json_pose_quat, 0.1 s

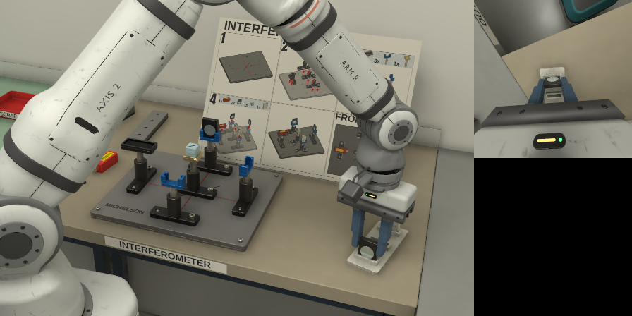R 358 -440 40, 0 0 -100, 33 94 0, 32. Base. Camera -489 -426 670, 84 21 -50, 25 -97 1
{"arm": {"position": [0.358, -0.440, 0.040], "rotation": [0.002, 0.170, 0.986, -0.001], "gripper": 0.032}, "base": [0.000, 0.000, 0.000]}

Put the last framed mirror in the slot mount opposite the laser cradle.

{"arm": {"gripper": 0.023}}
